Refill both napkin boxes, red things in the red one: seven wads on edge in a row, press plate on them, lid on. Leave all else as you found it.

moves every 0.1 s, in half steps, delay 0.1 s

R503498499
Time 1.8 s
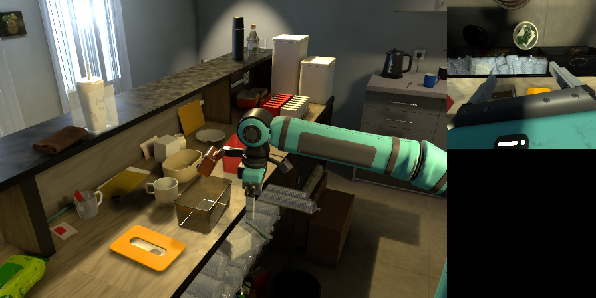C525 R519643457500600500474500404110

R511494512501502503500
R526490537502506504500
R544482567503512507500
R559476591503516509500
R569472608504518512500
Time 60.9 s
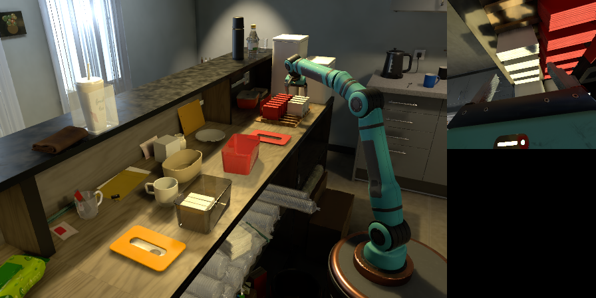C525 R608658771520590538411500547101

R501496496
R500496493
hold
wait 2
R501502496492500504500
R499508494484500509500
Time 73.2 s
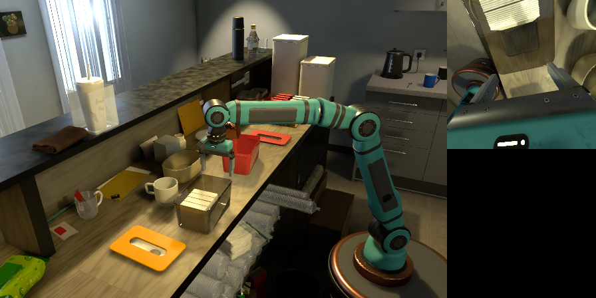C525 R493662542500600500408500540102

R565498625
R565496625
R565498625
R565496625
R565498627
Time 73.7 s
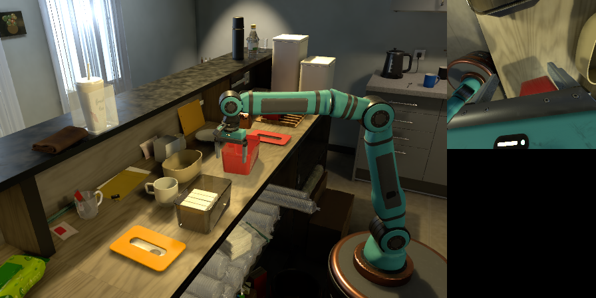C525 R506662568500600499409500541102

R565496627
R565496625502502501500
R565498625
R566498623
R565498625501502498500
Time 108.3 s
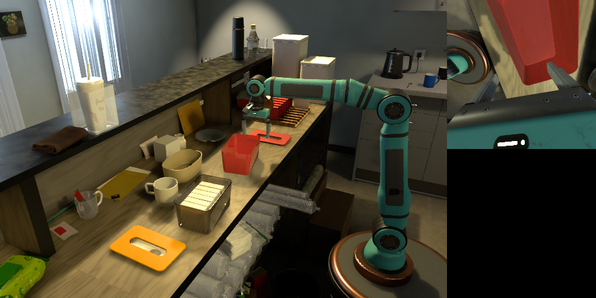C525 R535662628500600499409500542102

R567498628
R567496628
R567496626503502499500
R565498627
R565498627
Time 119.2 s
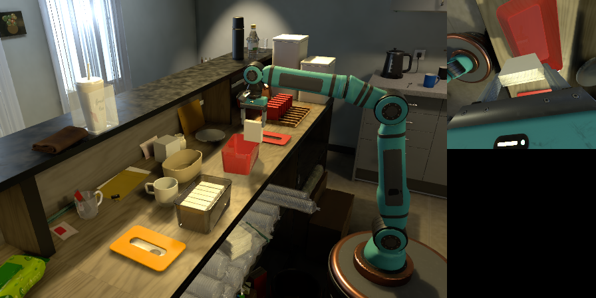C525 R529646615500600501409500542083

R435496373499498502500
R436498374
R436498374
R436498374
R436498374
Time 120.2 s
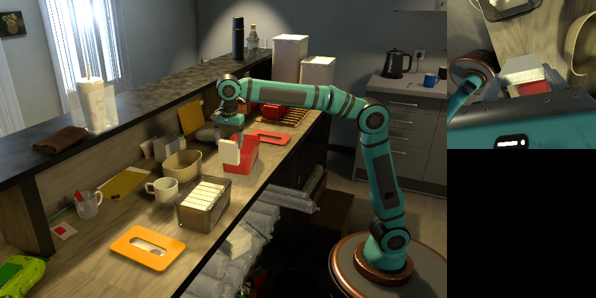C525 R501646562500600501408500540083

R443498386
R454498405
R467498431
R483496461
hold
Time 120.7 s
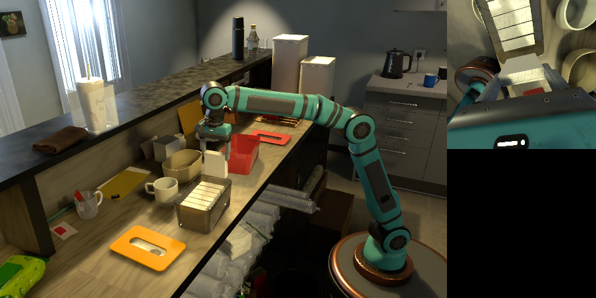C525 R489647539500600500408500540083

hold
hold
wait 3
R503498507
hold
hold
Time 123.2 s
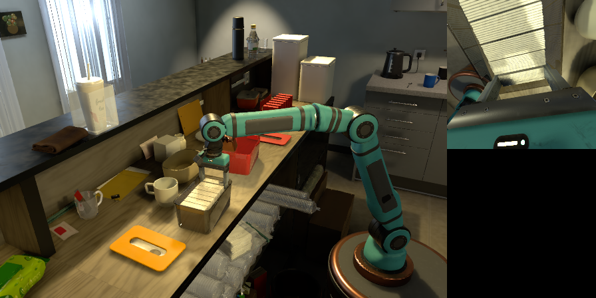C525 R488674536500600500408500540092

hold
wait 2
R502470501
R502444504
R506426516
R511432534
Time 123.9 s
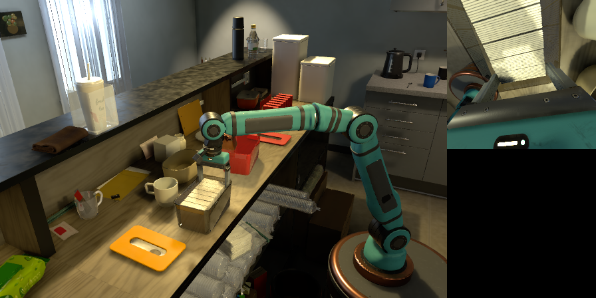C525 R488671536500600500408500540096

R518454566500496500500
R525476595500494500505
R531490621500492500500
R533494632500494500500
R535496636500494500500
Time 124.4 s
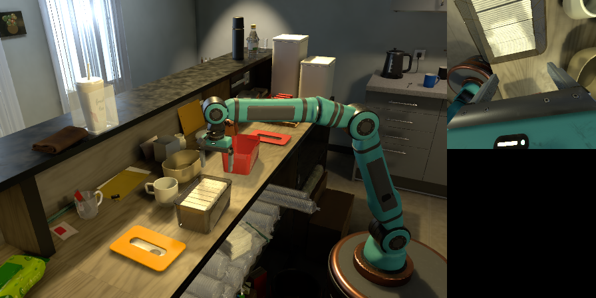C525 R491662550500600500407500537101

R535498636502494501500
R535498636502492501500
R535496636502492501500
R534496635500494500500
R535496636500494500500
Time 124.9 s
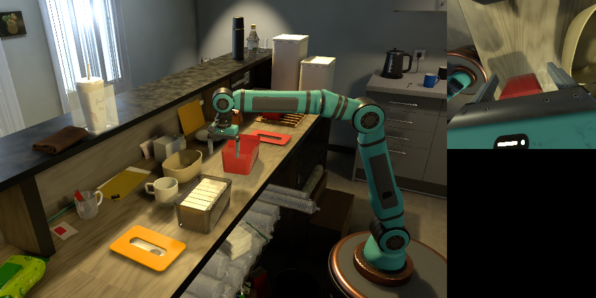C525 R498662579500600500405500532101

R535498636500494500500
R534498637502494501500
R534498635503494499500
R534498635503494499500
R534498635503492499500
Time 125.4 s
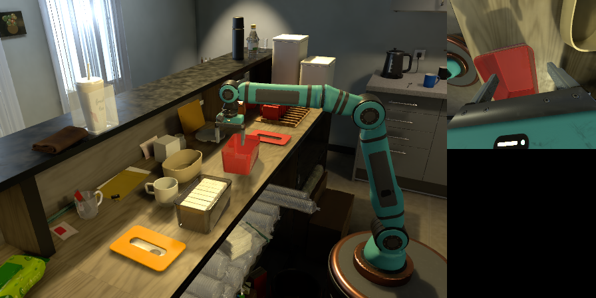C525 R505662607500600499404500527101

R535498636502492501500
R535496636500494500500
R535496633500494500500
R534498635501494498500
R533498632503492499500
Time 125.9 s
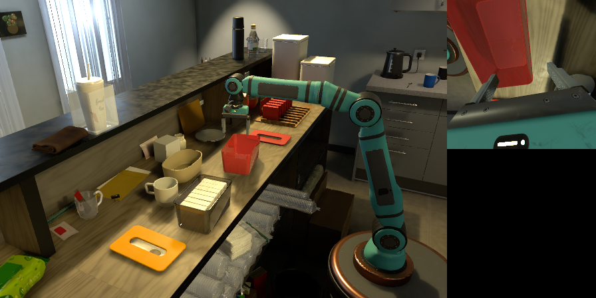C525 R512662636500600499403500522101

R532498624
R529496607502494501500
R520496570
R511498534
hold
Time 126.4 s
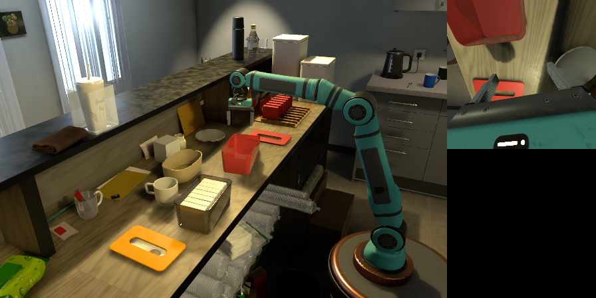C525 R518662661500600499402500518101

hold
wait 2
R501496496
hold
R502496494
R501498496
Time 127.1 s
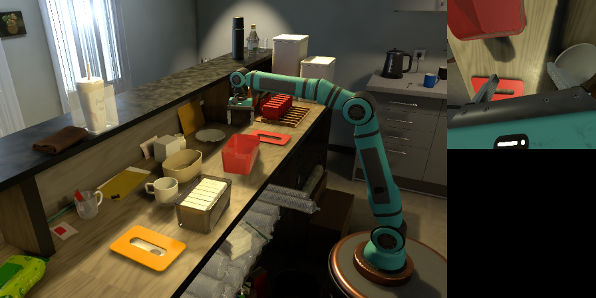C525 R518662662500600500402500518101

hold
hold
hold
B500497497
B500487486
B500472470
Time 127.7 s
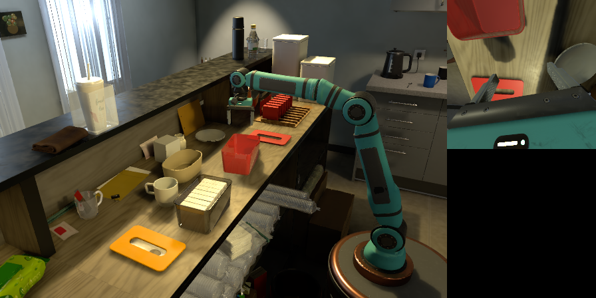C525 R518662663500600500402500518101

B499456455
B499445444
B498440438
B498441438
B498447444
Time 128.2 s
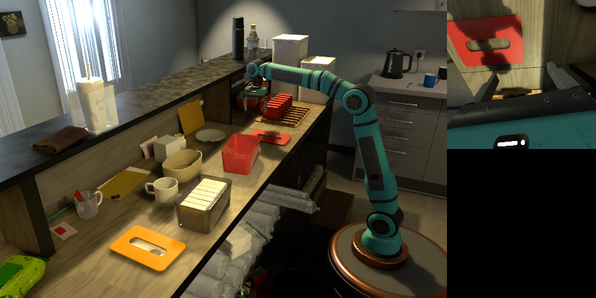C525 R544662718500600500406500535101

B499457454
B500471468
B500487485
hold
hold
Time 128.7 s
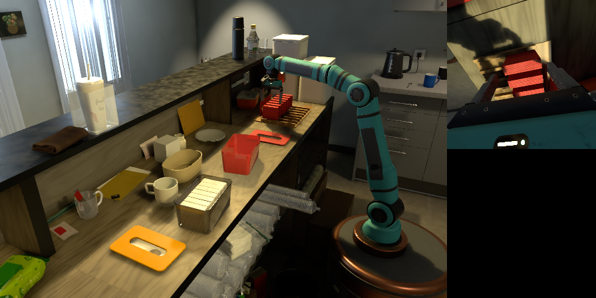C525 R566662750500600500411500546101

hold
hold
hold
hold
hold
hold
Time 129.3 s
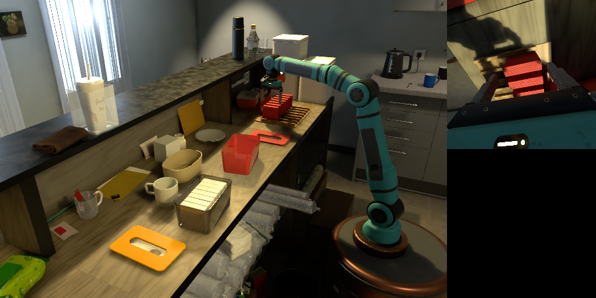C525 R566662750500600500411500546101

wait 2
R503516502
R505534506
R505548506500502500500
R505546503
R504538498
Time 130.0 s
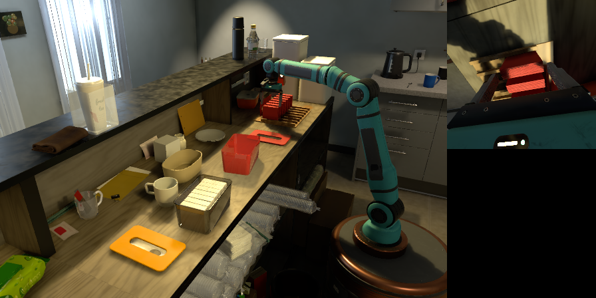C525 R566668751500600500411500546101

R502530497
R501518496
R499508497
hold
R501498498500500500483
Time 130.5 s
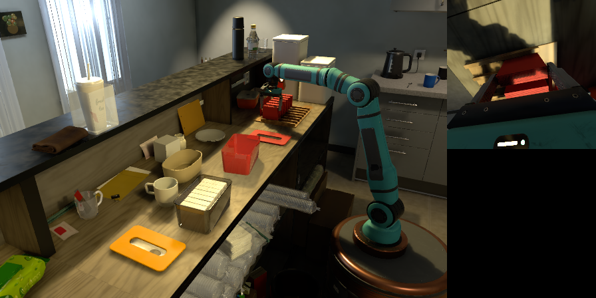C525 R567673751500600500412500547101

hold
hold
hold
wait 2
R499498497500500500497
R499496497500500500496
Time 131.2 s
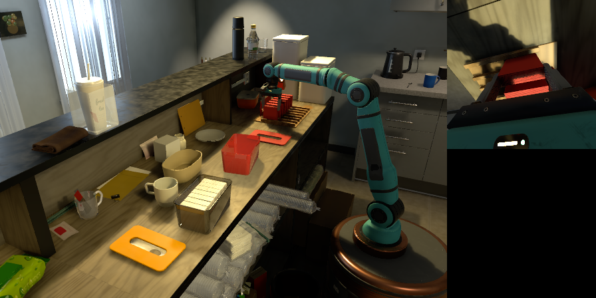C525 R567673751500600500412500547085

R499496497500500500509
R502496497500500500497
R502482497
R502456497
R499420497
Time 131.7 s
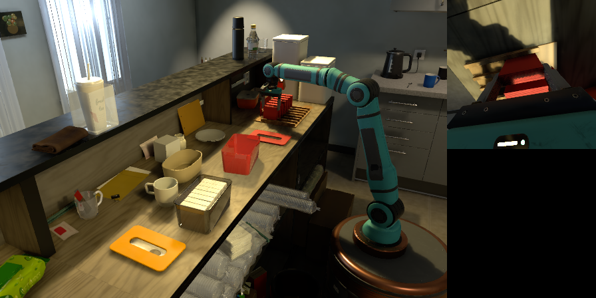C525 R567673751500600500412500547082

R501390496
R497380486
R491390467
R480416440500498500500
R469446411500496500500
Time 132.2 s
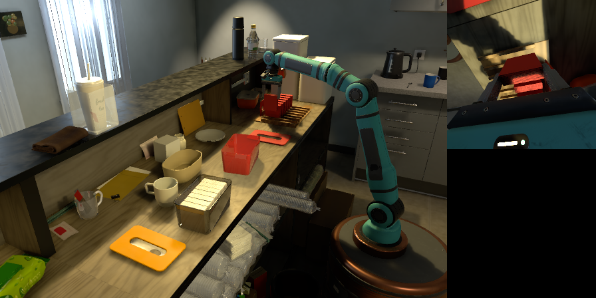C525 R566653750500600500412500547081

R460470388
R455486375500496500500
R453494371500496500500
R454498369500494500500
R454498369
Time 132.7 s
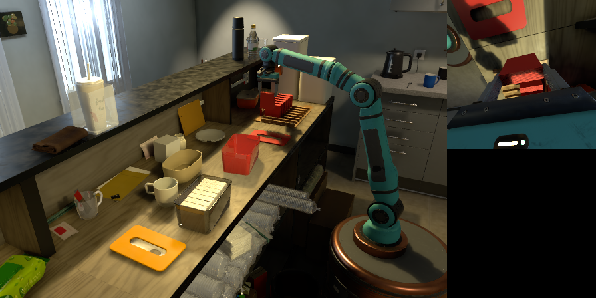C525 R558646728500600500410500544081

R454498369500496500500
R454498369499496502500
R454498369499496502500
R454496369499496502500
R454498369500496500500
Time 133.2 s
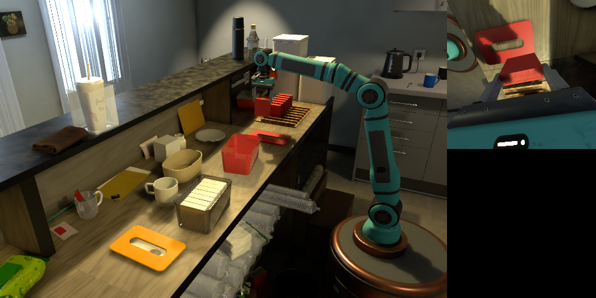C525 R548646700500600500409500542081

R453498371500496500500
R456498370500494500500
R456496370
R456496370499496502500
R455498372497496501500
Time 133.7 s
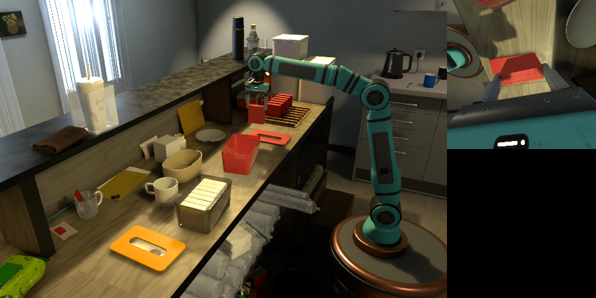C525 R538646673500600501408500538081

R455498372497496501500
R455498372497496501500
R455498372499496502500
R456498370499494502500
R455498372
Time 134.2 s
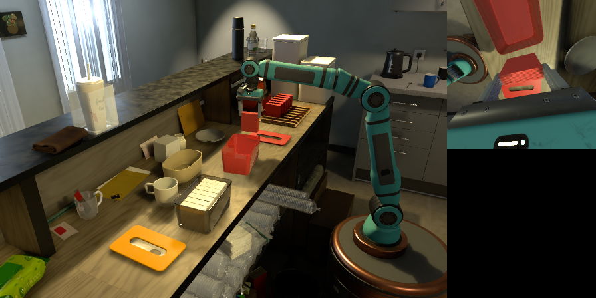C525 R528646645500600500407500536081

R455498372498496499500
R455498372498496499500
R456496373
R458498377499496502500
R464496393499496502500
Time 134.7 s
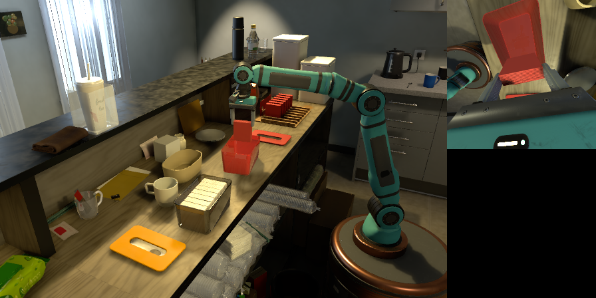C525 R518647618501600501406500533081

R472498418
R481496446
R492496473
hold
hold
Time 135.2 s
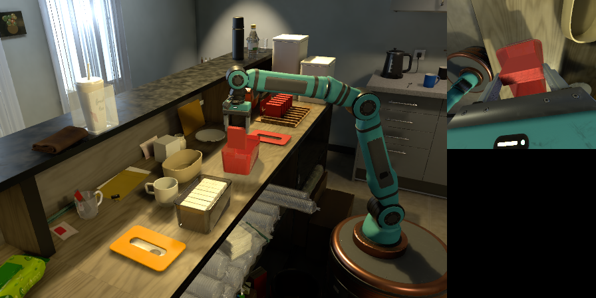C525 R511647601500600501405500531081

hold
hold
R503498502
R504498505
R505498506
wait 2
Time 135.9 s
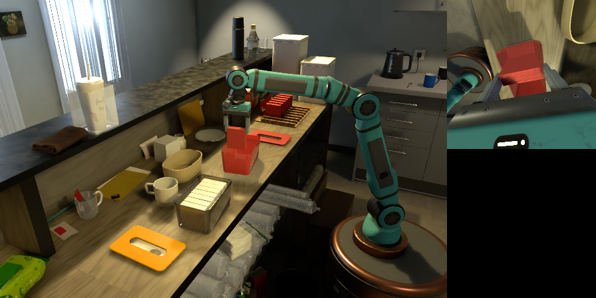C525 R511647601500600500405500531081

hold
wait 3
R501516488500498500500
R500536478500496500500
R500566476
R502584487
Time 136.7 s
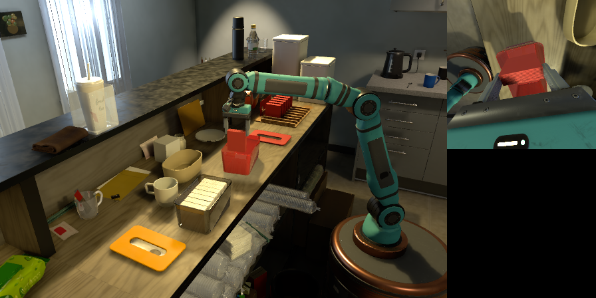C525 R511651599500600500405500530081

R503588495
R504582498
R502568497
R502556494
R501544496
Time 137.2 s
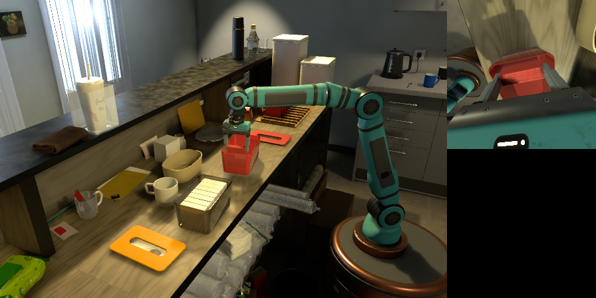C525 R511668598500600500404500530081

R501534496
R502520497
R503508499500500500516
hold
hold
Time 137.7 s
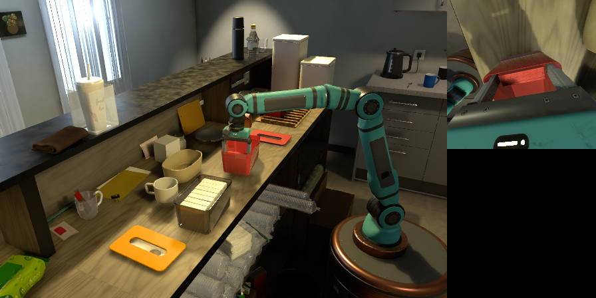C525 R511674597500600500404500530097

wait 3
R503468499
R503442502
R507426515
R516432533
R528454565499502502500
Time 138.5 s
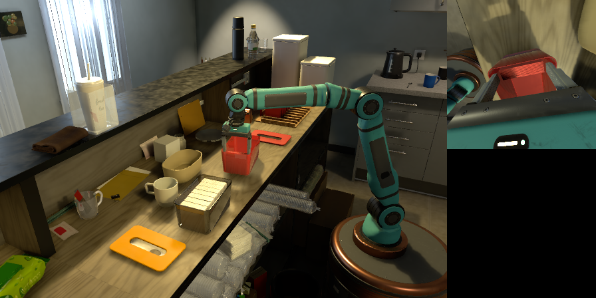C525 R511668597500600500404500530097

R538474594499504502505
R547490619
R550498629500504500500
R550498632
R552498633501504498500
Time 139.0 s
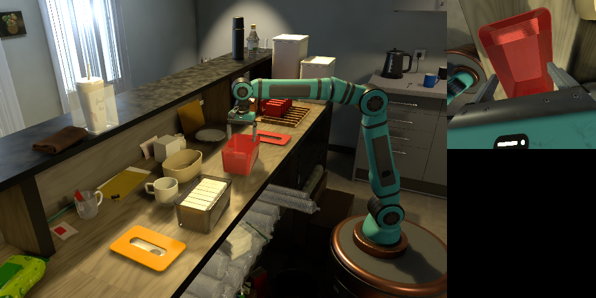C525 R518662616500600499405500531102

R552496633503504499500
R552498633503506499500
R551498634
R552496633500504500500
R551498634500504500500
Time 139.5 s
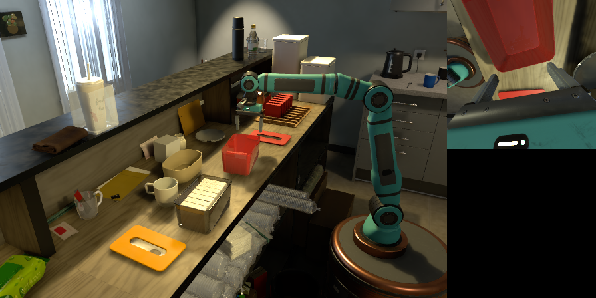C525 R528662644500600500406500534102

R552498633500504500500
R552498633502504501500
R554496634503504499500
R552496633503504499500
R552498633501506498500
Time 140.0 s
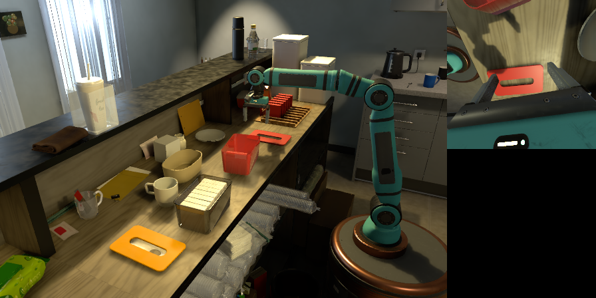C525 R539662673500600499407500537102

R550498632
R552498633500504500500
R550498632502504501500
R550498632
R550498632503504499500
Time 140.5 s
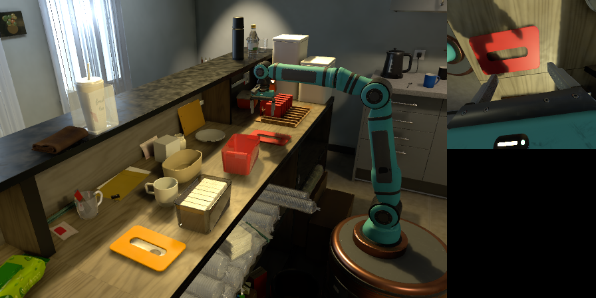C525 R549662701500600499408500540102

R550498632501504498500
R550498632501506498500
R550500632
R550498632502504501500
R550498632502504501500
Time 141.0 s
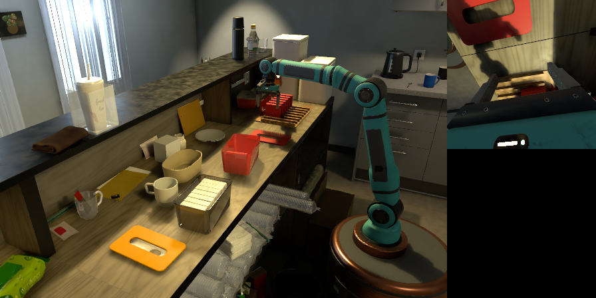C525 R560662729500600499410500543102

R550496629503504499500
R546496621501504498500
R537498598501504498500
R529498571
R517498539
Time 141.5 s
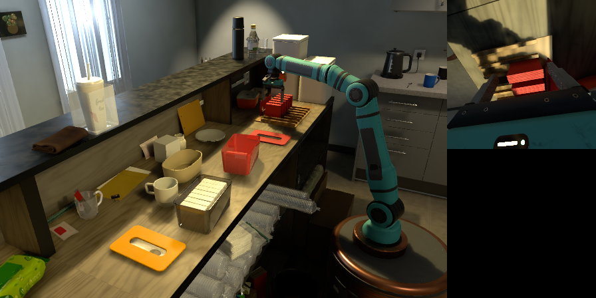C525 R570662756500600499411500545102

hold
hold
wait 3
R501496496
R500496493
hold
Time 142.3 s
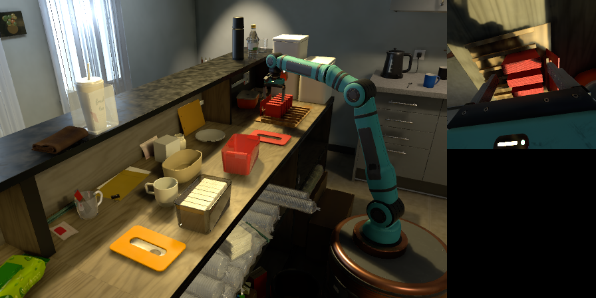C525 R572662761500600500411500546102

hold
hold
R501516496
R501534496
R502548494
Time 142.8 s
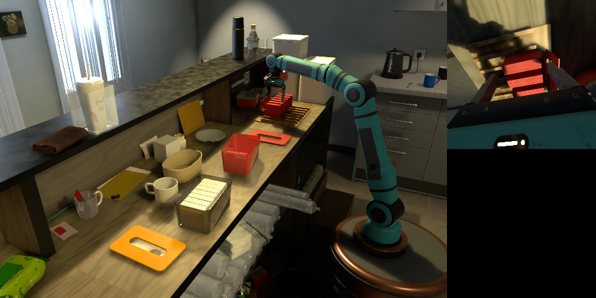C525 R572663761500600500411500546102

R502546497
R502538497
R501530498
R501518498
hold
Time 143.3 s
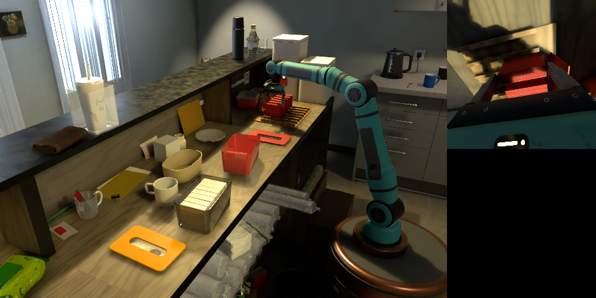C525 R572672761500600500411500546102

hold
R501496496502502501483
hold
hold
R501498498500500500500
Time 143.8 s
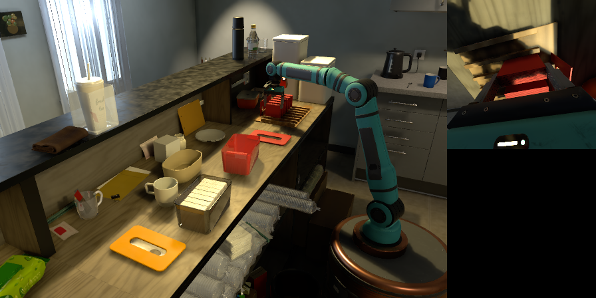C525 R572673761500600500411500547089

R501498498
R501498498500500500497
hold
hold
hold
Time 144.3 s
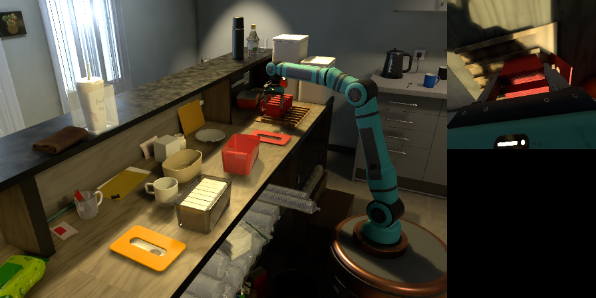C525 R572673761500600500412500547084

hold
hold
R501496498500500500497
R501496498500500500509
R501496498500500500509
R501496496500500500497
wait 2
R501488498
